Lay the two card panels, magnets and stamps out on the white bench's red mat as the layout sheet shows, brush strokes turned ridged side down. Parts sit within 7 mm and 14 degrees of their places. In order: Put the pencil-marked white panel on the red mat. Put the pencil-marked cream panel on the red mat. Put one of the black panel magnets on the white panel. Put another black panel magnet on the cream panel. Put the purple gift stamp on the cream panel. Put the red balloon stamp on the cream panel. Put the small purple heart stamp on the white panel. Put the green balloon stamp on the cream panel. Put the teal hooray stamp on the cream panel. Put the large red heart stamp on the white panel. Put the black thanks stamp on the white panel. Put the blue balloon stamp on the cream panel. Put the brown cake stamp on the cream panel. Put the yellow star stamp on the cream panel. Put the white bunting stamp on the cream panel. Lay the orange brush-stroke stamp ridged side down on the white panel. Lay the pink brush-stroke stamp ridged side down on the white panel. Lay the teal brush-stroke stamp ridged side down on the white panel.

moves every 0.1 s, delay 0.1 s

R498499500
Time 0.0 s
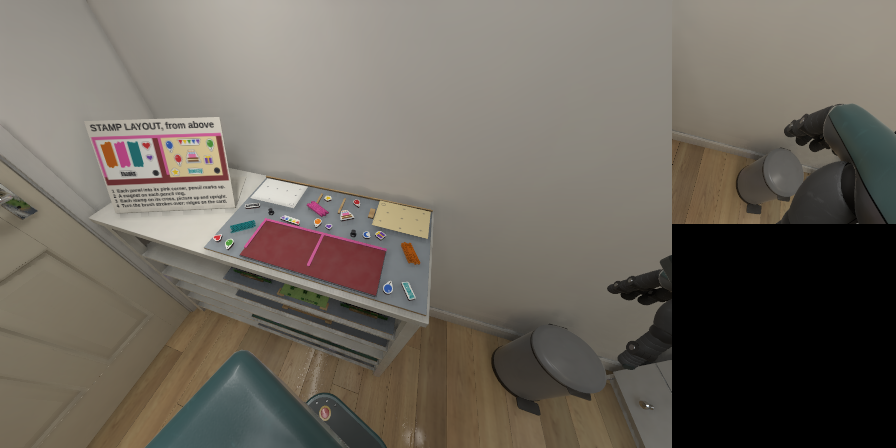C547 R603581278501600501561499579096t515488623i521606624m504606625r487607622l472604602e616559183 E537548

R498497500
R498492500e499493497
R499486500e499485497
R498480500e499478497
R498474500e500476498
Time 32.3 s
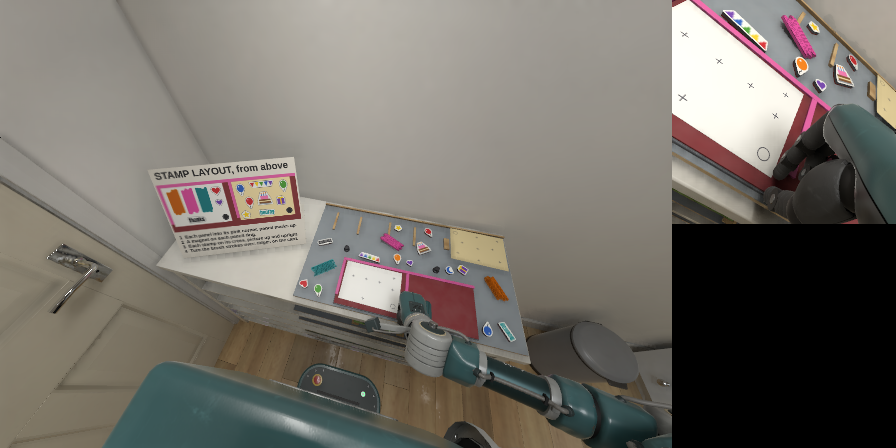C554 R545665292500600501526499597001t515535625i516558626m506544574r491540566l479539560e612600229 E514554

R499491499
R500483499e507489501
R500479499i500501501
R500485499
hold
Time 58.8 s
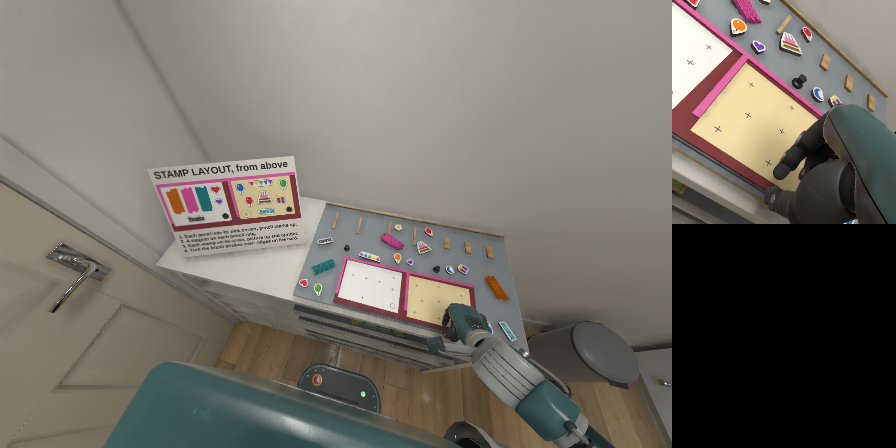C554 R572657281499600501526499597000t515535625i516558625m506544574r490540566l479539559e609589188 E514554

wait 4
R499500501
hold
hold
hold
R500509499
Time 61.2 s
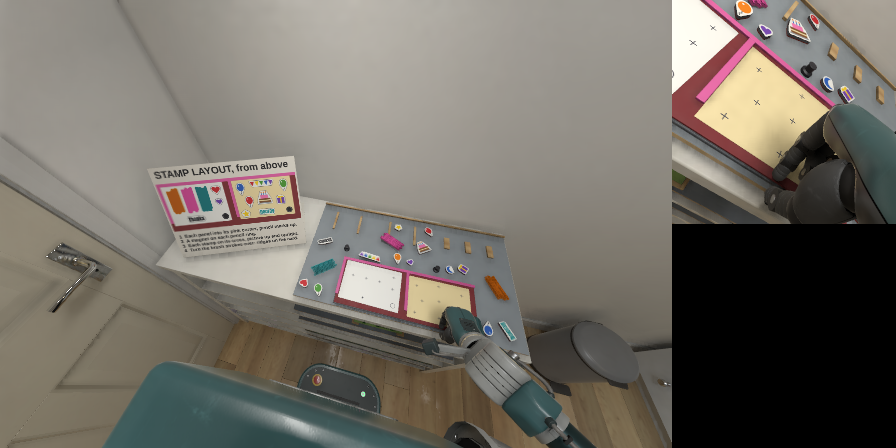C554 R573665281501600501526499597000t515535625i516557625m506544574r490540566l479539559e606594187 E514554

R500502504i499504501
R500501506
R500501506i499506502
Ri499506502
R500501502i499507502
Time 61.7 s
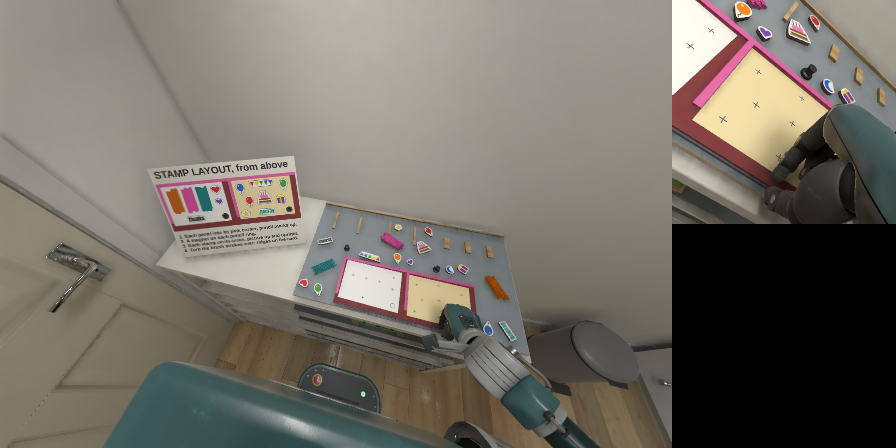C554 R573665283500600500526500597000t515535625i516555625m506544574r490540566l479539559e606595189 E514554

R500497500i499508501
R499493499500500500500i499508501
R499485499i499503500
R498480500i500498500
R498485500i500496500
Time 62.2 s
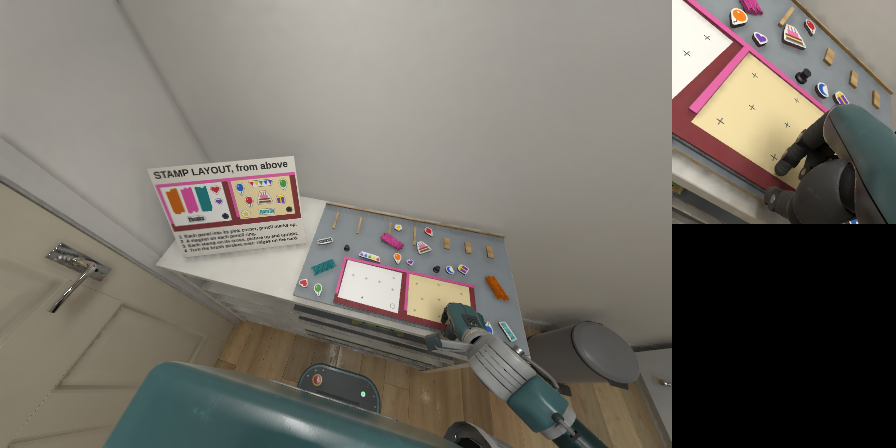C554 R573659283500600500526500597003t515535625i515562626m506544574r490540566l479539559e608591189 E514554

R499494500i500497499
Ri500498499
hold
R497498502t500498500i500502500
R490492509t500492500i499508500
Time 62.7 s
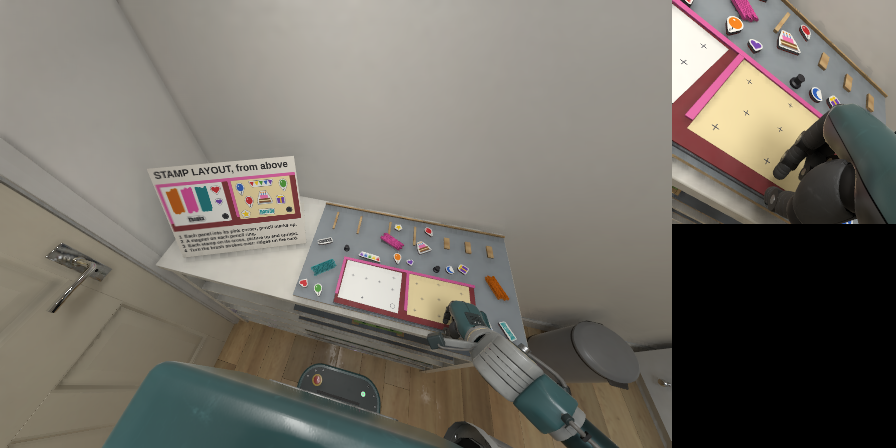C554 R573657283500600500526500597001t515535625i516558625m506544574r490540566l479539559e609590189 E514554

R482486517t500489500i499511500
R472486528
R463490538
R456493544
R454495545
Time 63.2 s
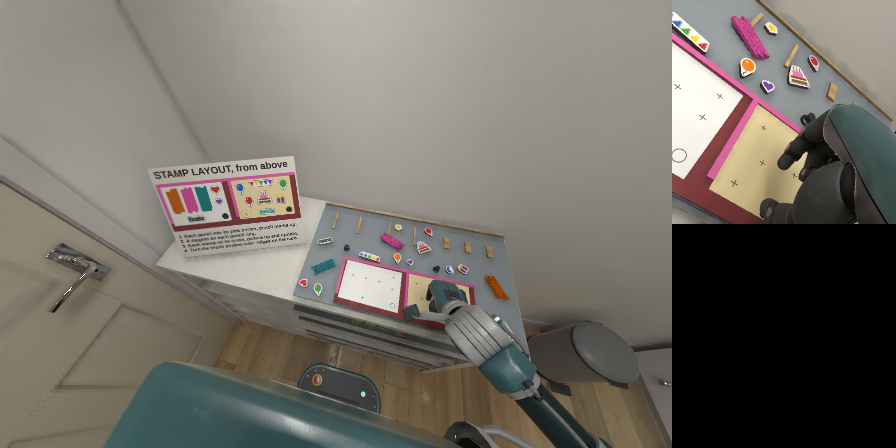C554 R558651299500600500526500597017t515524625i515569625m506544574r490540566l479539559e598614206 E514554

R454497545
R455498545
R455499545e461522555
R455501545e462515553
R455502545e461510549
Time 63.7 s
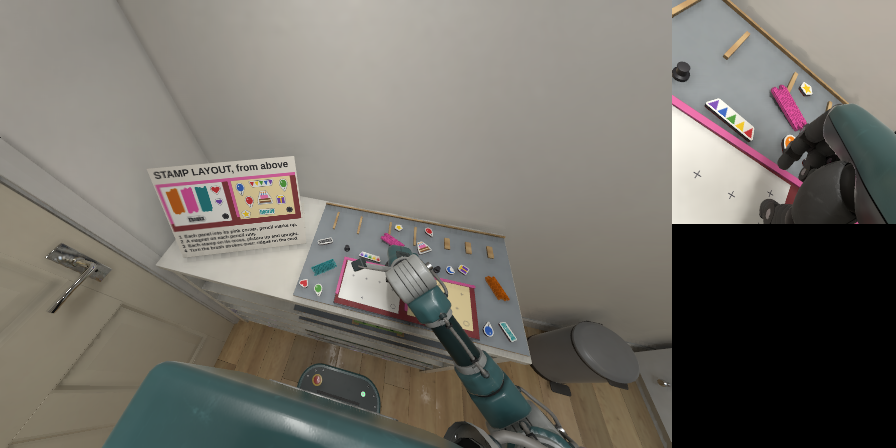C554 R532651325501600500525500597017t515524625i515569625m506544574r490540566l479539559e576630235 E514554

R455504544e460505546
R456506543
R459509540
R467514532501500501500
R476518522
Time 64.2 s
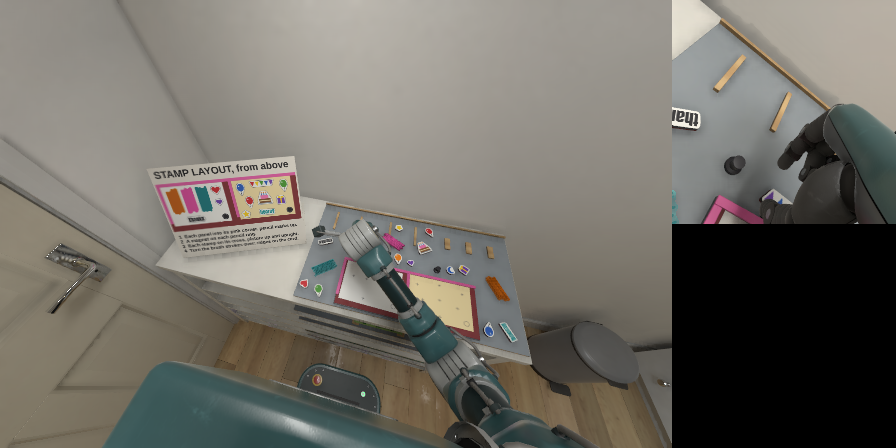C554 R514654344501600500525500597017t515524625i515569625m506544574r490540566l479539559e557630256 E514554

R488513511
R496505503
hold
hold
hold
